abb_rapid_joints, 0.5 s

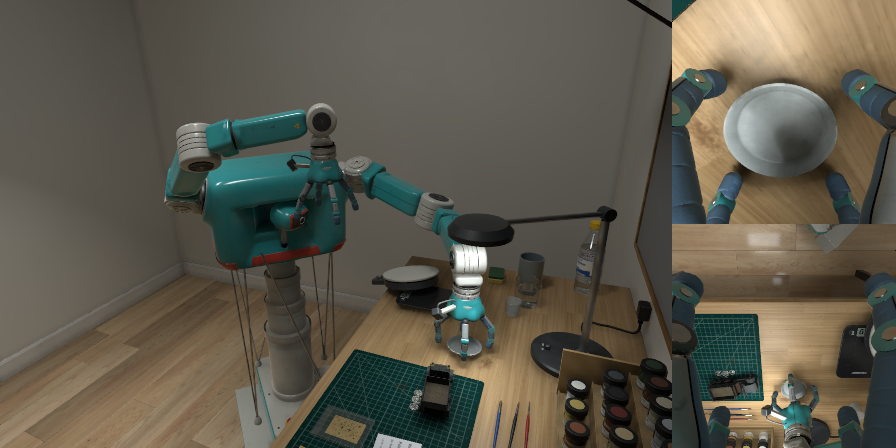R joints 128 22 -79 67 123 -97 -16, 416 53 330, 0 0 -100, 0 100 0, 126, tips 0 -73 123, 72 0 123, 0 72 123, -72 0 123. L joints 74 39 -56 49 -105 89 -102, 626 308 25, 1 0 -100, -54 -84 0, 99, tips 0 57 123, 56 0 123, 0 -56 123, -56 0 123. Torso joints 330. Camera 1367 -229 666, -89 28 -35, 32 95 -5
T_ROB_R: MoveAbsJ [127.5,22.0,-79.1,67.2,122.7,-97.1,-15.9], vmax, fine, tool0;
T_ROB_R: g_MoveTo 126.1;
T_ROB_R: Set_thumb [0.0,-72.5,123.2];
T_ROB_R: Set_index [72.4,0.0,123.3];
T_ROB_R: Set_middle [0.0,72.4,123.3];
T_ROB_R: Set_ring [-72.4,0.0,123.3];
T_ROB_L: MoveAbsJ [74.0,39.1,-56.3,48.5,-105.1,88.8,-101.5], vmax, fine, tool0;
T_ROB_L: g_MoveTo 99.4;
T_ROB_L: Set_thumb [0.0,56.6,122.9];
T_ROB_L: Set_index [56.5,0.0,123.0];
T_ROB_L: Set_middle [0.0,-56.2,123.1];
T_ROB_L: Set_ring [-56.4,0.0,123.0];
Set_torso [330.3];

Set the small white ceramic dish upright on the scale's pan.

T_ROB_L: MoveAbsJ [73.4,38.7,-56.6,47.8,-105.4,87.7,-101.9], vmax, fine, tool0;
T_ROB_L: g_MoveTo 99.3;
T_ROB_L: Set_thumb [0.0,55.8,123.2];
T_ROB_L: Set_index [56.3,0.0,122.7];
T_ROB_L: Set_middle [0.0,-56.4,122.9];
T_ROB_L: Set_ring [-56.3,0.0,122.7];
